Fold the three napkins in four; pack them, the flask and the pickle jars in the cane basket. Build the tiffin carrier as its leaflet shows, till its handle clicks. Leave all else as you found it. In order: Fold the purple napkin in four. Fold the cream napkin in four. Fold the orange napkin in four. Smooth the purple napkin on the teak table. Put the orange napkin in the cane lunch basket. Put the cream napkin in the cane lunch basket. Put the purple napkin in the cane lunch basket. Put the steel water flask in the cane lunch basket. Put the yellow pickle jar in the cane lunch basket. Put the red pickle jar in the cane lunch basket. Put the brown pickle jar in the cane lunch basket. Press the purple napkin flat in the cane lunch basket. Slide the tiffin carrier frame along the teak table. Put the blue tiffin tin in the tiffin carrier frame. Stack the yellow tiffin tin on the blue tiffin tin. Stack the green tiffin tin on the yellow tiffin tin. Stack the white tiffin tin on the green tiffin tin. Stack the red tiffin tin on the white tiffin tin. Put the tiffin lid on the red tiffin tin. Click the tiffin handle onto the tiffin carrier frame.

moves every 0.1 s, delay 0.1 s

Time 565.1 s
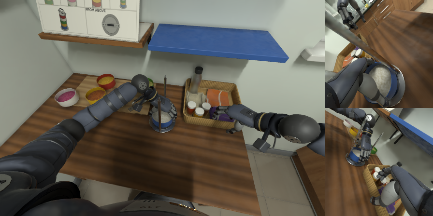C552 R563610315486597520446476581059t515510625i524584626m507584626r490540566l479539560e639557231 L501634339495600503402494520096t516513621i521393622m504393625r487396622l472393600e418600301 E508552

L501502500
L500503500
L500503500
L500503499
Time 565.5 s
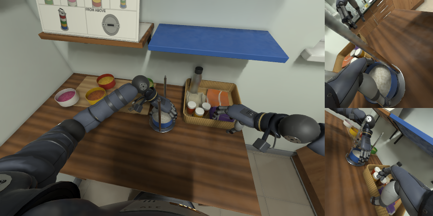C552 R563610315486597520446476581059t515510625i524584626m507584626r490540566l479539560e639557231 L501636339495600503402494520096t516513621i521393622m504393625r487396622l472393600e418601300 E508552

L500502499
L499502500
L499503500
L500503500
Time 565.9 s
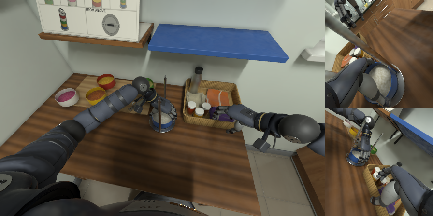C552 R563610316486597520446476581059t515510625i524584626m507584626r490540566l479539560e639557231 L501637339495600503402494520096t516513621i521393622m504393625r487396622l472393600e418601300 E508552

L500503500
L500503500500501500500
L500504499
L500499500500500500500
